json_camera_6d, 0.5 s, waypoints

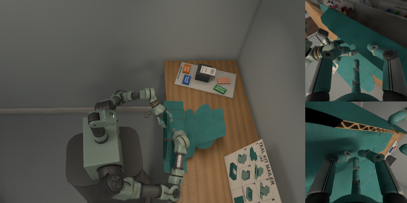R 172 219 1654, 1 -10 99, 34 -93 -10, 10, tips 0 -12 145, 12 7 147, -12 7 147. L 94 152 1623, 50 84 20, -42 3 91, 45, tips 0 41 150, 22 -13 147, -22 -13 147. Base. Camera 2356, 0 -57 -82
{"right": {"position": [0.172, 0.219, 1.654], "rotation": [-0.939, -0.343, -0.028, 0.344, -0.934, -0.099], "gripper": 0.010, "thumb": [0.000, -0.012, 0.145], "index": [0.012, 0.007, 0.147], "middle": [-0.012, 0.007, 0.147]}, "left": {"position": [0.094, 0.152, 1.623], "rotation": [-0.758, 0.535, -0.372, -0.424, 0.029, 0.905], "gripper": 0.045, "thumb": [0.000, 0.041, 0.150], "index": [0.022, -0.013, 0.147], "middle": [-0.022, -0.013, 0.147]}, "base": [0.000, 0.000, 0.000]}

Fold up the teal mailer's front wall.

{"right": {"position": [0.171, 0.227, 1.662], "rotation": [-0.940, -0.340, -0.029, 0.341, -0.936, -0.092], "gripper": 0.027, "thumb": [0.000, -0.037, 0.152], "index": [0.012, 0.007, 0.146], "middle": [-0.012, 0.007, 0.147]}, "left": {"position": [0.055, 0.149, 1.625], "rotation": [-0.758, 0.535, -0.373, -0.314, 0.202, 0.928], "gripper": 0.036, "thumb": [0.000, 0.025, 0.147], "index": [0.023, -0.013, 0.147], "middle": [-0.023, -0.013, 0.147]}, "base": [0.001, 0.000, 0.001]}
